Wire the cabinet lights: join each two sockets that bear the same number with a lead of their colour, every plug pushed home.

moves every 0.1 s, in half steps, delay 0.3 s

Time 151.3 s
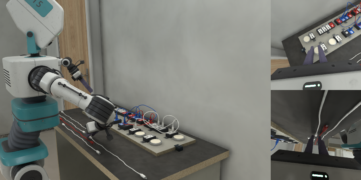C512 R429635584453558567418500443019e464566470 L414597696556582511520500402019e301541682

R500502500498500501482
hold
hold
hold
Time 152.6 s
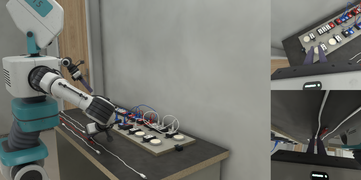C512 R429635584453558566418500443010e464565470 L414597696556582511520500402019e301541682

R539446491488482471500
R548454489488482471500
R555462488488480471500
R559470487488480471500
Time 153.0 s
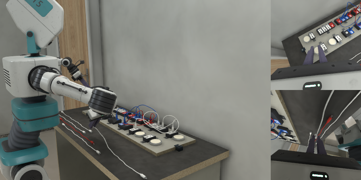C512 R434620583459571557426510434010e467557471 L414597696556582511520500402019e301541682

R561476485488482471500
R562482484487482469500
R565486484487482469500
R565490484488482471500e511476519
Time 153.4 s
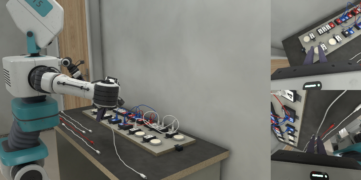C512 R446611580469584545439519423010e470552474 L414597696556582511520500402019e301541682

R565490484488484471500e509478516
R565490484487482469500
R564492483487482469500
R564492483487482469500
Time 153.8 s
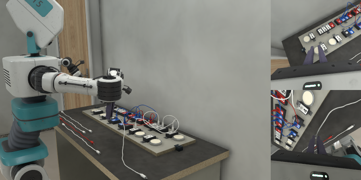C512 R460608576484593534456524413010e472548478 L414597696556582511520500402019e301541682

R564492483488482471500
R565492484488482471500
R565492484487482469500
R564494483487482469500
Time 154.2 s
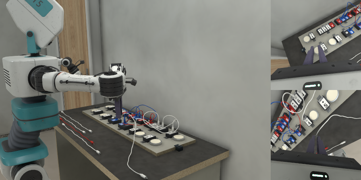C512 R472606573499597525471524407010e474545482 L414597696556582511520500402019e301541682

R564496483488482471500
R565500482488484471500
R565504484489484468500
R562514484489482468500
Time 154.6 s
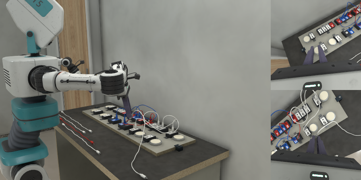C512 R488604569521596517492518402010e475544483 L414597696556582511520500402019e301541682

R560524484488482471500e498506491
R551538486488482471500e496510495
R538550489488482471500e498518501
R519562495493488482500
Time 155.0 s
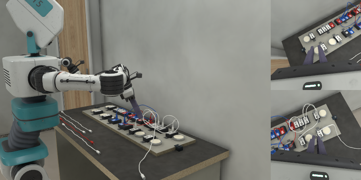C512 R502606566541590512509510401010e474545482 L414597696556582511520500402019e301541682

R507562499499496493500
R502544499
R500522500
R500508500
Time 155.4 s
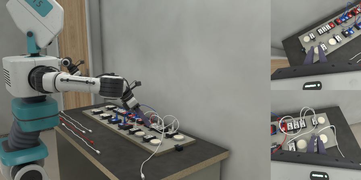C512 R511616563555582511521499402010e474548482 L414597696556582511520500402019e301541682

hold
hold
hold
hold
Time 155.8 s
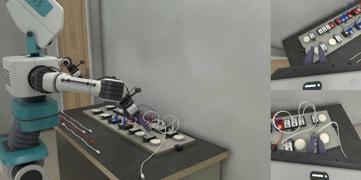C512 R511623563556582512521499402010e474551482 L414597696556582511520500402019e301541682

R498506501
R497512500
R497518500
R500518500
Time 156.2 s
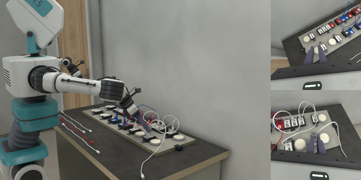C512 R511623563556582512521499402010e474551482 L414597696556582511520500402019e301541682

R498522501
R497528500
R494534500
R493540498
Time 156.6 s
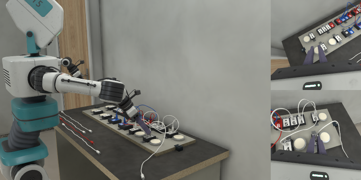C512 R510626563557581512521499402010e474552483 L414597696557582511520500402019e301541682

R493536498
R492532499
R496518498
R499506498
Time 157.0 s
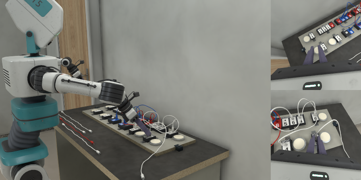C512 R511627563559580512521499402010e474554483 L414597696557582511520500402019e301541682

R500502500
hold
R498502501
hold
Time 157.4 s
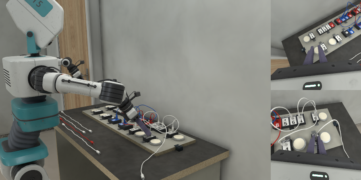C512 R511627563558581512521499402010e474553483 L414598696556582511520500402019e301541682

R498502501498500501510
R498502501498500501509
hold
hold
hold
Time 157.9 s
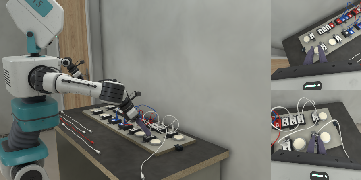C512 R511627563557582512521499402010e474553483 L414597696556582511520500402019e301541682

hold
hold
hold
hold
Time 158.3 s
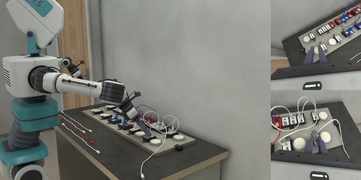C512 R510628564556582511521499402019e474553483 L414597696556582511520500402019e301541682

R481470495e499480493
R461442491498498501500
R456436488491492508500
R462444482480484514500
R468450475474480519500
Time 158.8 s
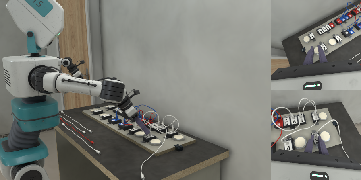C512 R509625563556582511521499402019e474552483 L414597696556582511520500402019e301541682

R470454465473478520500
R475462455474478519500
R480470449474478519500
R485480442471480519500
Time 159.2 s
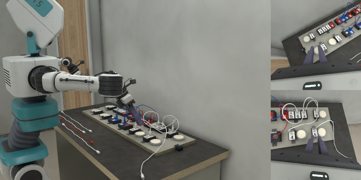C512 R500612559548588506532489406019e473545480 L414597696556582511520500402019e301541682

R493486438473480518500
R498494436474480519500
R502500433474478519500
R503504435473478518500
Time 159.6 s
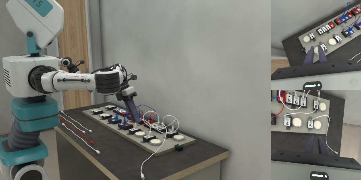C512 R496605546533594493551476418019e471542476 L414597696556582511520500402019e301541682

R504506436473480518500
R507508437473480518500
R506510435471478519500
R506510435471478519500e497494497
